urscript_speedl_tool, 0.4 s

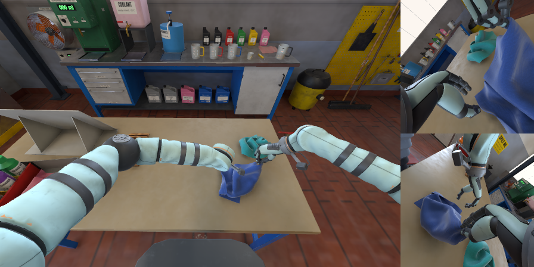R 248 527 343, 1 100 0, -91 1 42, 0, tips 12 39 103, 18 45 105, 3 43 104. L 106 583 370, 0 100 0, -30 -1 -95, 34, tips 13 -16 105, 18 -63 105, 3 -63 105. Base. Head 0 45. Camera 1504, 0 72 69, 100 0 0

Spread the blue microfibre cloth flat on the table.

speedl(in_tool([0.000, 0.000, 0.000, 0.00, 0.00, 0.00]), a=5) # right
rq_move(255) # right
set_thumb([0.000, 0.000, 0.000]) # right
set_index([0.000, 0.000, 0.000]) # right
set_middle([0.000, 0.000, 0.000]) # right
speedl(in_tool([0.028, -0.013, 0.087, 0.01, 0.01, 0.02]), a=5) # left
rq_move(146) # left
set_thumb([0.000, 0.000, 0.000]) # left
set_index([0.000, 0.000, 0.000]) # left
set_middle([0.000, 0.000, 0.000]) # left
set_base([0.000, 0.000, 0.000])
set_head([0.00, 0.00])
